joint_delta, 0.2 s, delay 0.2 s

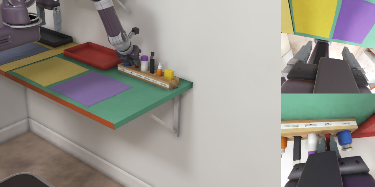R joints 16 44 72 42 -51 -27 -156, 564 -256 65, 67 17 -73, -25 97 0, 15. L joints -45 20 16 120 0 24 45, 284 -36 254, 0 0 -100, 0 -100 0, 94. Torso joints 811. Base. Camera -727 -1430 767, 67 59 -44, 66 -75 0

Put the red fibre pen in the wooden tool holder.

R499504494503494502508515 L500500500500500500499500 B500500500
